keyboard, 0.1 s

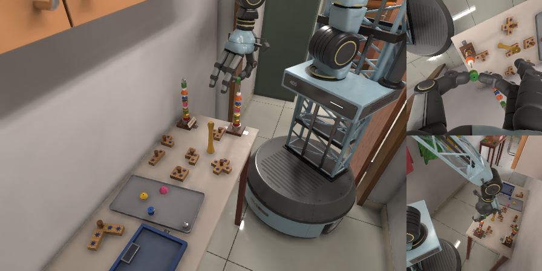R 119 434 851, -7 99 -10, -76 -12 -63, 15, tips 0 -21 158, 30 95 176, 0 18 160, -30 95 176. Base. Camera 1357, -1 63 77, 100 1 0

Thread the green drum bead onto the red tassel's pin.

> d3 f1 s2 x15
